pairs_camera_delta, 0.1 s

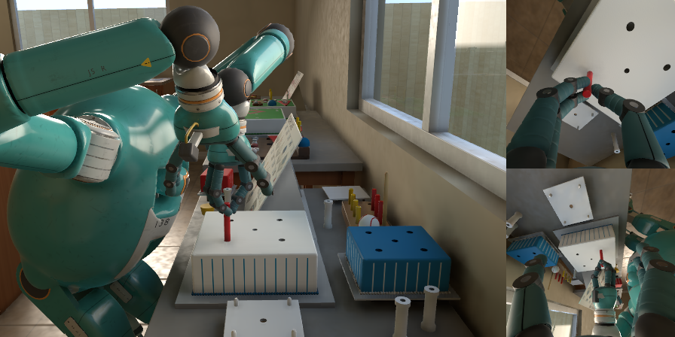R -53 25 689, 10 77 63, -98 -3 20, 126, tips 0 -75 146, 12 74 147, -12 74 147. L -48 76 904, -3 97 23, 82 -11 57, 0, tips 0 8 144, 12 -9 146, -12 -8 146. Base. Camera 474, -2 -97 -26

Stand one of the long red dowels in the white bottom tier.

R: position x=+0 y=+0 z=+0 middle middle_x=+0 middle_y=+0 middle_z=+0 | L: position x=+0 y=+12 z=+3 rotation rx=+0.1 ry=+0.0 rz=+0.0 grip=+1 thumb thumb_x=+0 thumb_y=-7 thumb_z=-3 index index_x=+0 index_y=+5 index_z=-2 middle middle_x=+0 middle_y=+5 middle_z=-2
